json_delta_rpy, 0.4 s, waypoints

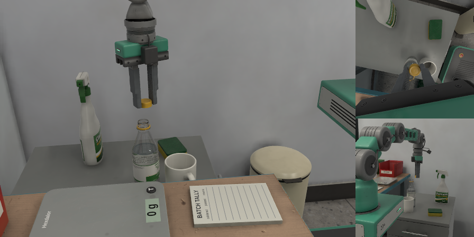R 118 654 247, 0 0 -100, 44 -90 0, 30. Camera -662 657 565, 90 -9 -43, -11 -99 -2

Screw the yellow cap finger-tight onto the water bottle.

{"arm": {"position": {"x": -47.1, "y": 2.8, "z": 5.1}, "rotation": {"roll": -0.1, "pitch": -0.3, "yaw": 11.3}, "grip": 0.00}}
